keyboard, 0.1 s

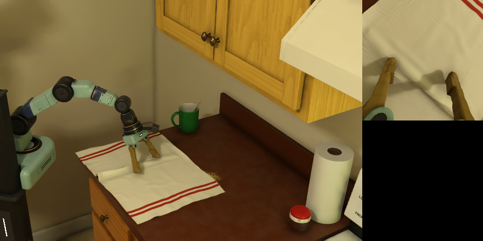R -106 1025 1517, 35 91 -21, -52 0 -85, 100. Camera 1962, 1 49 87, 100 -2 0

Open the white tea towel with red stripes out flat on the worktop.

> a10 r7 w11 e1
